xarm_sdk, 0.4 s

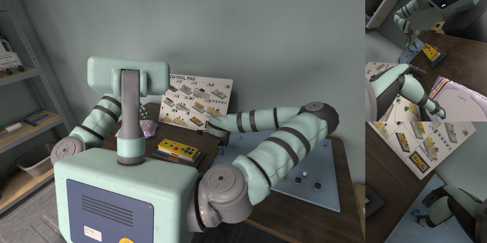R 525 -159 800, 0 0 -100, 99 -16 0, 31, tips 13 18 104, 17 61 105, 4 61 105. L 583 306 879, 0 0 -100, 13 99 0, 81, tips 13 10 103, 18 -89 104, 3 -90 105. Base. Camera -127 -263 1342, 78 34 -52, 35 -93 -9
right.set_servo_cartesian([525.4, -159.2, 799.6, -179.9, 0.0, 80.6])
right.set_gripper_position(322)
right.move_thumb(12.7, 17.7, 104.3)
right.move_index(17.4, 61.0, 104.9)
right.move_middle(3.5, 60.7, 105.2)
left.set_servo_cartesian([583.4, 306.1, 878.8, -179.7, -0.1, 172.3])
left.set_gripper_position(850)
left.move_thumb(12.7, 10.3, 103.3)
left.move_index(17.8, -89.0, 104.3)
left.move_middle(3.4, -89.5, 105.3)
base.move(0.0, 0.0, 0.0)

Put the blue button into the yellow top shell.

right.set_servo_cartesian([524.7, -158.4, 796.6, -179.9, 0.0, 80.5])
right.set_gripper_position(264)
right.move_thumb(12.7, 21.7, 104.3)
right.move_index(17.4, 58.5, 104.9)
right.move_middle(3.5, 56.7, 105.2)
left.set_servo_cartesian([583.1, 305.9, 879.1, -179.6, -0.1, 172.3])
base.move(-0.1, 0.0, 0.0)
